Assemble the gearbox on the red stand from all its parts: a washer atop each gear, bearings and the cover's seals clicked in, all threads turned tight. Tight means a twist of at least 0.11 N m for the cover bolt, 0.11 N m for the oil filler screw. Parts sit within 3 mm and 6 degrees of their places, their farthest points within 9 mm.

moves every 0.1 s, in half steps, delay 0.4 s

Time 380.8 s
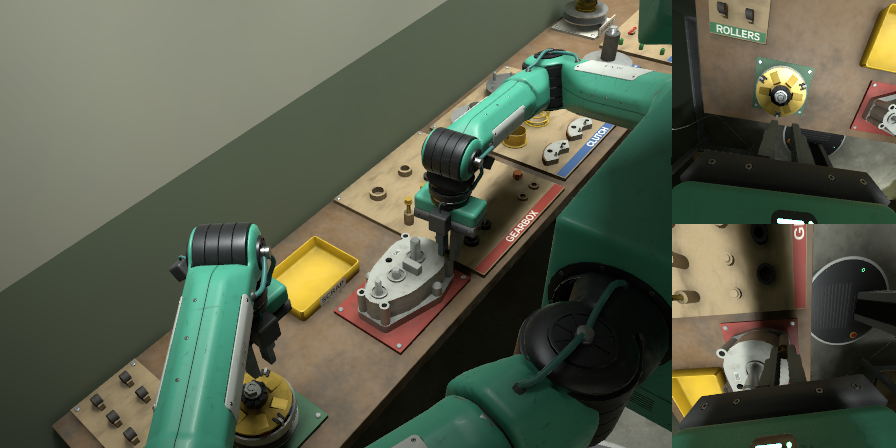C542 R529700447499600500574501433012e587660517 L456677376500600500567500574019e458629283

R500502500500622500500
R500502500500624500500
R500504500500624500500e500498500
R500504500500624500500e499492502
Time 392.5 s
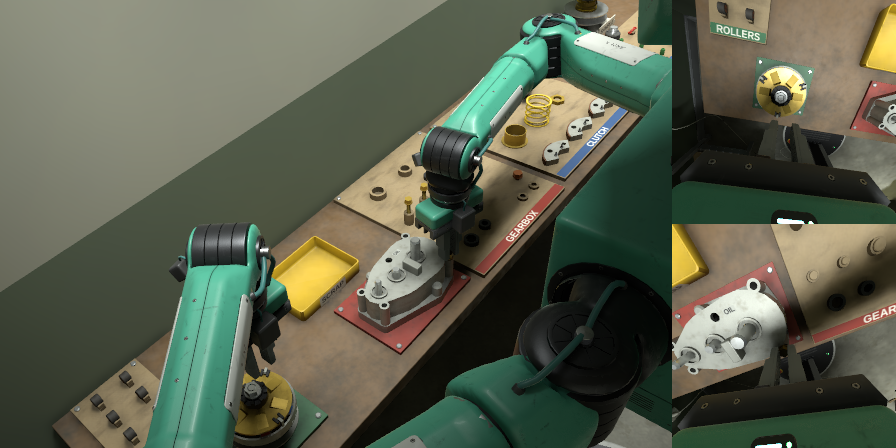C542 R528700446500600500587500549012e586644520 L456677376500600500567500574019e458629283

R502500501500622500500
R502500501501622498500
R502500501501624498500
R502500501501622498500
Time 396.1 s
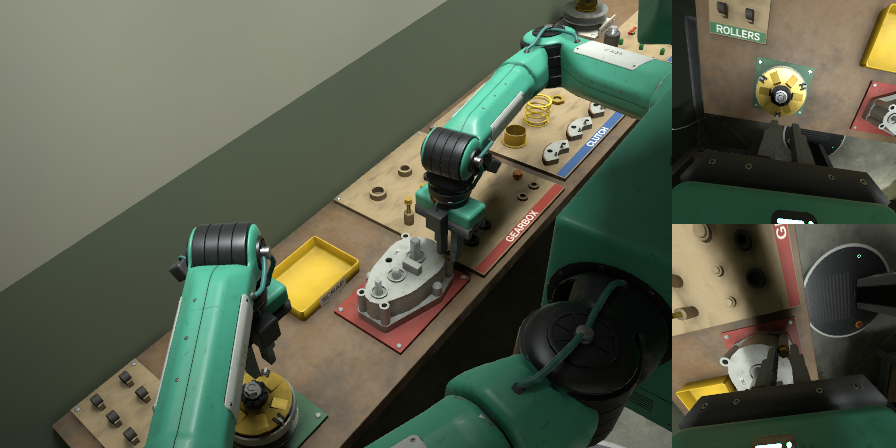C542 R528700446500600500578500437019e586649520 L456677376500600500567500574019e458629283

R503498499500380500500
R503498499499380502500
R502498501499378502500
R503500502500378500500
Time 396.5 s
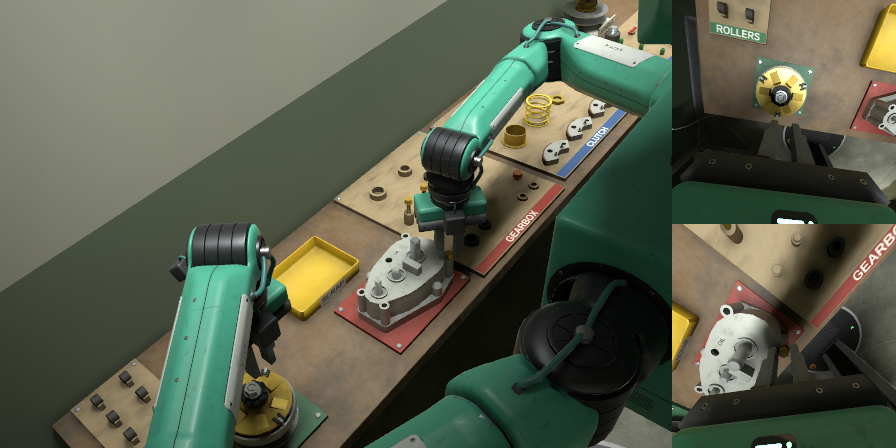C542 R528700447500600500598500520019e586646520 L456677376500600500567500574019e458629283

R503498502500378500500
R503498499500378500500
R503498499500382500481e496482499
R503500499500416500500
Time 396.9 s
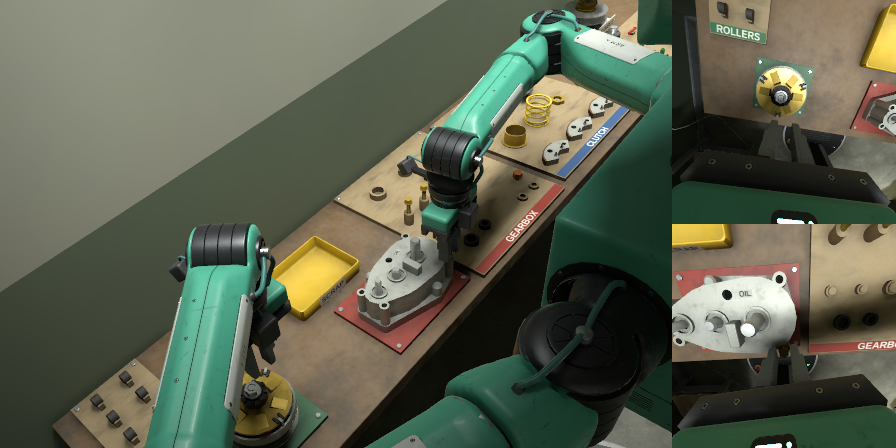C542 R528700446499600500548500588019e585642520 L456677376500600500567500574019e458629283

R503498499500464500500
R502498501
R502498501500502500500
R502498501500540500500
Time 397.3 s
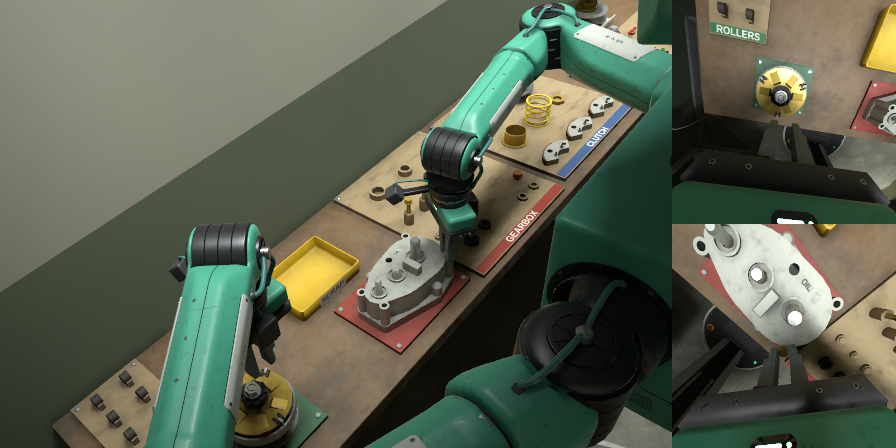C542 R528700446500600500467500594012e585639520 L456677376500600500567500574019e458629283

R502498501500586500500
R502498501500614500500
R502498501500622500500
R502498501500624500500
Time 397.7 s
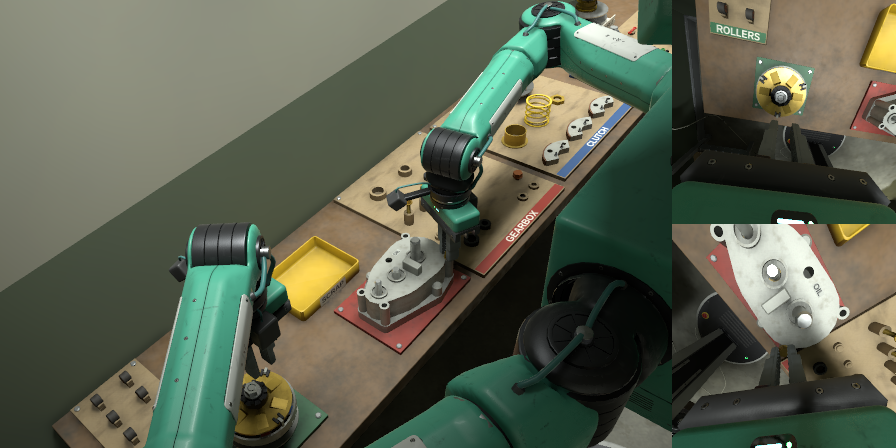C542 R528700446500600500462500593012e585638520 L456677376500600500567500574019e458629283

R502498501500622500500
R502498501501624498500e502510501
R502498501501624498500
R502498501503624499500
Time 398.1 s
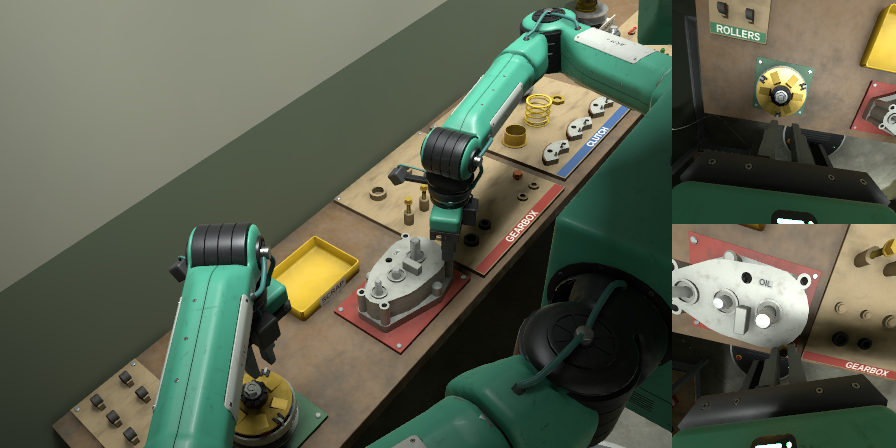C542 R528700446500600500549500587012e585642520 L456677376500600500567500574019e458629283

R503498502503622499500
R503498502502622501500
R503498502500622500500
R503498502500622500500
